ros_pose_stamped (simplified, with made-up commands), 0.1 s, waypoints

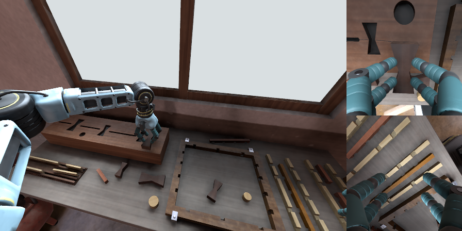R 359 -454 160, 0 0 -100, -77 63 0, 57, tips 19 -37 131, 19 37 131, -19 37 131, -19 -37 131. L 499 201 150, 0 1 -100, 0 -100 -1, 21, tips 18 19 130, 19 -19 131, -19 -20 131, -19 18 131. Base. Head 12 39. Camera 137 14 590, 76 16 -63, 21 -98 0
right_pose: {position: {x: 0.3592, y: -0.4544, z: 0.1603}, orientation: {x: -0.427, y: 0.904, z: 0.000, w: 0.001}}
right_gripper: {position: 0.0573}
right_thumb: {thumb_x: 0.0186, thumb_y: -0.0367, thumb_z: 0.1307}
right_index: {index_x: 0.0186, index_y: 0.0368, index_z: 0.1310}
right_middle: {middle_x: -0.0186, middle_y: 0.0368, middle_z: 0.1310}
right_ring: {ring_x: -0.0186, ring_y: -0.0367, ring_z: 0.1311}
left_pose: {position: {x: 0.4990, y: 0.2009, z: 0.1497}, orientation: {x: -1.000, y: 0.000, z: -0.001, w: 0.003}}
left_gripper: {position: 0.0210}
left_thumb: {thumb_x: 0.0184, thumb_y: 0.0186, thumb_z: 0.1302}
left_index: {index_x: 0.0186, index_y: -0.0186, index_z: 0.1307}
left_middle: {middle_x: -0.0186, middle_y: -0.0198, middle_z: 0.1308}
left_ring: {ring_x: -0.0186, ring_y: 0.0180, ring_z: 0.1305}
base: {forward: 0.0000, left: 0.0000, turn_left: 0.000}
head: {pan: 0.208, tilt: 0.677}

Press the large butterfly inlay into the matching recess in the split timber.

right_pose: {position: {x: 0.3588, y: -0.4544, z: 0.1612}, orientation: {x: -0.425, y: 0.905, z: 0.002, w: -0.002}}
right_gripper: {position: 0.0576}
right_thumb: {thumb_x: 0.0186, thumb_y: -0.0369, thumb_z: 0.1308}
right_index: {index_x: 0.0186, index_y: 0.0372, index_z: 0.1310}
right_middle: {middle_x: -0.0186, middle_y: 0.0372, middle_z: 0.1310}
right_ring: {ring_x: -0.0186, ring_y: -0.0374, ring_z: 0.1310}
left_pose: {position: {x: 0.4984, y: 0.2013, z: 0.1501}, orientation: {x: -1.000, y: 0.003, z: -0.003, w: -0.001}}
left_gripper: {position: 0.0067}
left_thumb: {thumb_x: 0.0185, thumb_y: 0.0096, thumb_z: 0.1271}
left_index: {index_x: 0.0186, index_y: -0.0029, index_z: 0.1244}
left_middle: {middle_x: -0.0186, middle_y: -0.0040, middle_z: 0.1251}
left_ring: {ring_x: -0.0186, ring_y: 0.0028, ring_z: 0.1245}
base: {forward: 0.0056, left: 0.0558, turn_left: 0.000}
